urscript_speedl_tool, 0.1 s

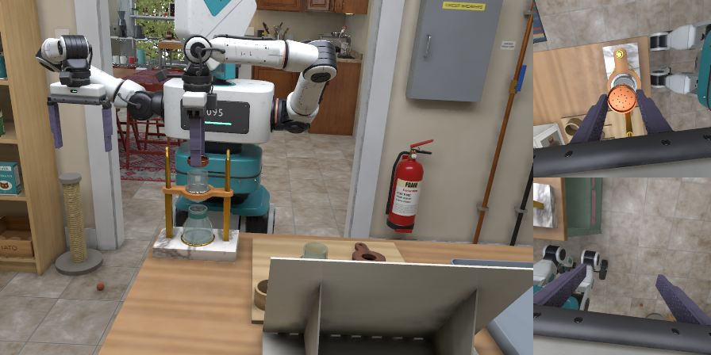R -485 376 1171, 0 100 0, -100 0 6, 128. L -151 350 1035, 0 100 0, 0 0 100, 52. Base. Camera 608, 2 36 93, 100 -5 0

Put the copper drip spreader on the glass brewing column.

speedl(in_tool([0.000, 0.000, 0.000, 0.00, 0.00, 0.00]), a=5) # right
rq_move(0) # right
speedl(in_tool([0.002, 0.005, 0.009, -0.01, 0.00, 0.05]), a=5) # left
rq_move(171) # left
set_base([0.000, 0.000, 0.00])
